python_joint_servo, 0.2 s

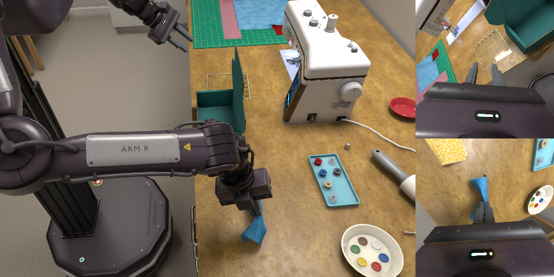R joints 26 52 -43 81 -50 -34 2, 529 -361 830, 33 -4 -94, 94 -10 33, 2. L joints 9 70 -71 132 31 -54 12, 394 211 936, 71 -1 -71, -51 -71 -50, 30. Torso joints 837. Base. Camera 412 -746 1484, 3 69 -72, 100 -7 -3
right.servo_j([0.452, 0.914, -0.747, 1.408, -0.874, -0.595, 0.031])
right.gripper.move(0.002)
left.servo_j([0.154, 1.226, -1.234, 2.300, 0.543, -0.940, 0.209])
left.gripper.move(0.030)
torso.move(0.837)
base.move(0.000, 0.000, 0.000)

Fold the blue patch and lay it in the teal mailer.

right.servo_j([0.328, 1.014, -0.762, 1.563, -0.603, -0.597, -0.016])
right.gripper.move(0.000)
left.servo_j([0.155, 1.225, -1.233, 2.300, 0.542, -0.941, 0.210])
